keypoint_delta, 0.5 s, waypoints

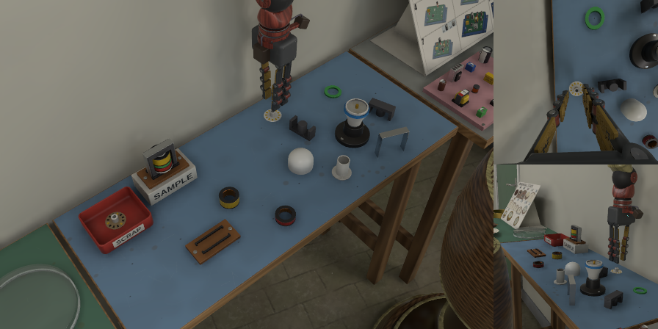R 34 863 924, -1 100 1, 68 1 -74, 30. Camera 927, -2 77 64, 100 3 0

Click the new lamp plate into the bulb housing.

R502534498504499496497499503
